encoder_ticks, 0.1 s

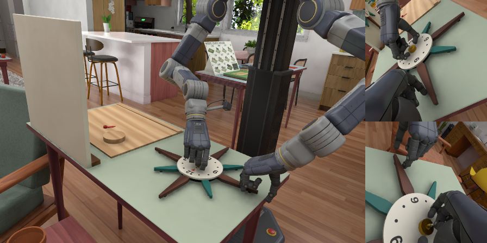R joints 17 31 -78 79 23 -51 11, 443 80 799, 0 0 -100, 66 75 0, 21, tips 17 22 107, 17 72 108, 6 44 74, -10 40 66, -22 39 59. L joints 66 63 -111 71 112 -56 -90, 432 266 798, 0 0 -100, -13 99 0, 35, tips 15 -12 124, 15 -81 125, 7 -44 75, -10 -40 66, -22 -39 60. Torso joints 643. Base. Camera 1007 496 1217, -70 -62 -37, -68 73 6
2240,2405,1165,2948,2315,1473,2176,21,17,22,107,17,72,108,6,44,74,-10,40,66,-22,39,59,2802,2769,783,2852,3320,1416,1019,35,15,-12,124,15,-81,125,7,-44,75,-10,-40,66,-22,-39,60,643,0,0,2048

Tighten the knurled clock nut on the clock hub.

2252,2450,1138,2914,2468,1509,2008,21,17,22,107,16,72,108,6,44,74,-10,40,65,-21,39,59,2803,2769,782,2853,3320,1416,1019,36,15,-12,124,15,-81,125,7,-44,75,-10,-41,66,-21,-39,60,643,0,0,2048
